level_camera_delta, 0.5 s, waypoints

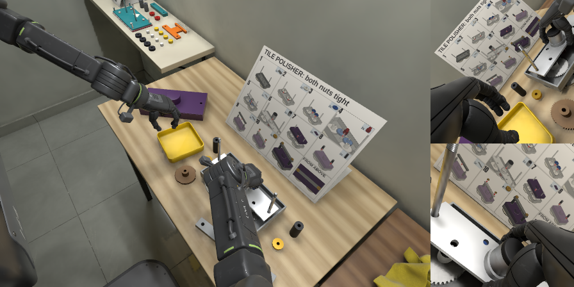R 81 655 369, -5 100 6, 78 0 62, 50, tips 13 8 105, 20 71 106, 5 71 105, -8 36 47, -18 35 42. L -137 552 499, 0 100 0, -93 0 -37, 28, tips 13 -19 105, 20 -59 106, 6 -60 106, -8 -34 56, -18 -33 50. Base. Camera 724, 0 79 62, 100 0 0

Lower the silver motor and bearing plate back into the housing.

R499510500500500500485t502531493i499483498m500484496r500500500l500500501 L500500500500500500501t500500500i500500500m500499500r500500500l500500500 B500500500
